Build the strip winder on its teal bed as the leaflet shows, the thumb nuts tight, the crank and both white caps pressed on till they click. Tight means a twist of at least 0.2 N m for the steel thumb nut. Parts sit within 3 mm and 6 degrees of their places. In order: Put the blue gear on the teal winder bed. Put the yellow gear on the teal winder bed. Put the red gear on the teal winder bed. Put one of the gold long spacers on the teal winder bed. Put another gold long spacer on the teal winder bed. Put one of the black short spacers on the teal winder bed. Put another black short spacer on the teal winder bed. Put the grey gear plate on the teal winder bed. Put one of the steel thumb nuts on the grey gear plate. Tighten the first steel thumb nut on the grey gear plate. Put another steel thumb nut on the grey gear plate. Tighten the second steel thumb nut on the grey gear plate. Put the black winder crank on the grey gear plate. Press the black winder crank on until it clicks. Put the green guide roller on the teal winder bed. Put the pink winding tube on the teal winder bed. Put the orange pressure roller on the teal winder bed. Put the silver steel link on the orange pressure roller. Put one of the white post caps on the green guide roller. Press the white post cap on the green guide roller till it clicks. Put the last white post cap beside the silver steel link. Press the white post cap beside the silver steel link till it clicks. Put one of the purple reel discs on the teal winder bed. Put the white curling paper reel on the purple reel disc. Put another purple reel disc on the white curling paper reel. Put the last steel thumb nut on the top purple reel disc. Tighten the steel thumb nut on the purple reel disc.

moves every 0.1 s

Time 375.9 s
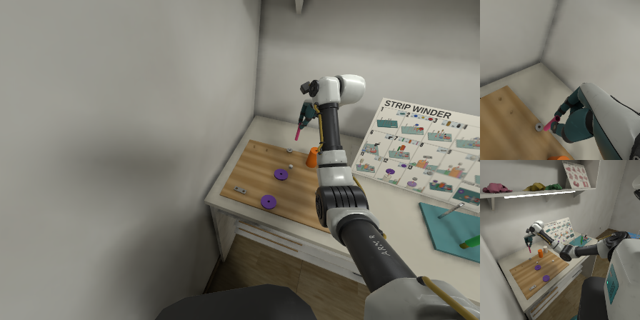C546 R562605399479598501502500600001t515534625i516556626m507544565r490541559l479541553e558598306 E492543

R551489485
R552488485
R552489484
R551489484500499500500
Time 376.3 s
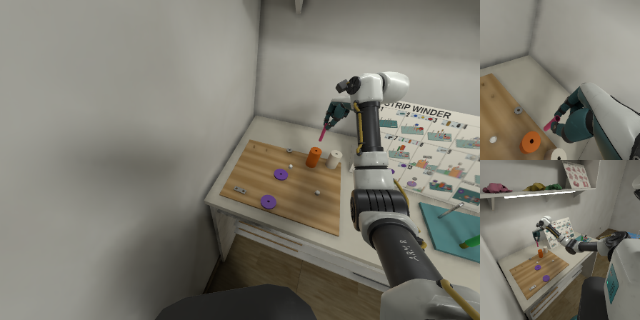C546 R583601393479598501501500600001t515534625i516556626m507544565r490541559l479541553e576595302 E492543

R551489484
R552488484
R552488484
R552488484500499500500
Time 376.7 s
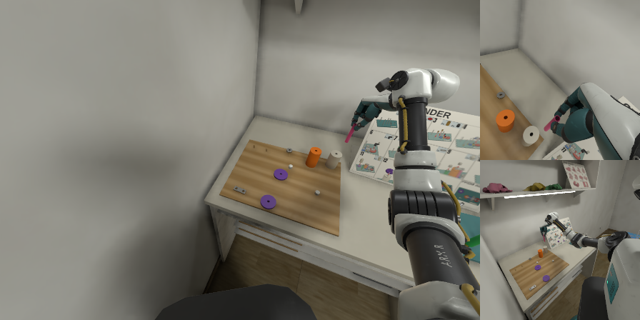C546 R605597387479598500500500600001t515534625i516556626m507544565r490541559l479541553e590588296 E492543

R551488484
R551488484
R552488484
R547490485t502508498r499501499
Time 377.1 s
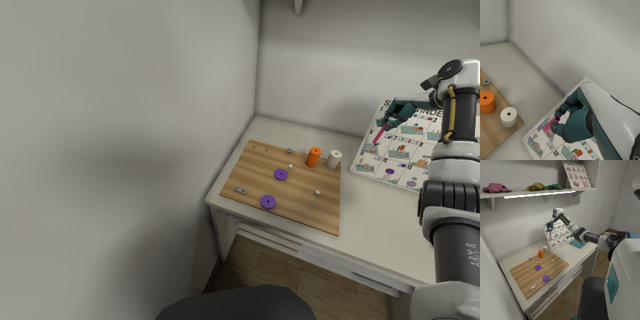C546 R627593381479598500500500600001t515534625i516556626m507544565r490541559l479541553e598578294 E492543

R530493490
R510496495
R499497498500499499500
hold
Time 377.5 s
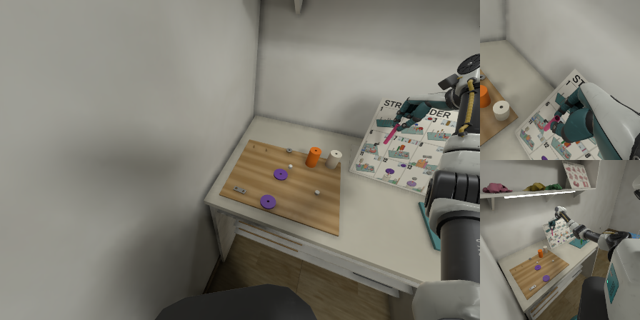C546 R632592379479598500499500600001t516534625i516556626m507544565r490542558l479541553e599572295 E492543

R498498498
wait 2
R498498498
hold
R498498497
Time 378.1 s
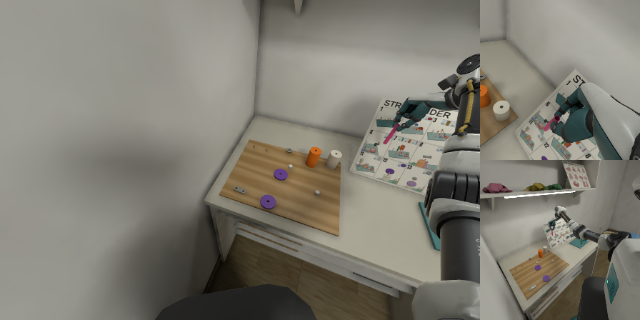C546 R632593379479598500499500600001t516534625i516556626m507544565r490542558l479541553e599572295 E492543

R498498497
hold
hold
B498499496
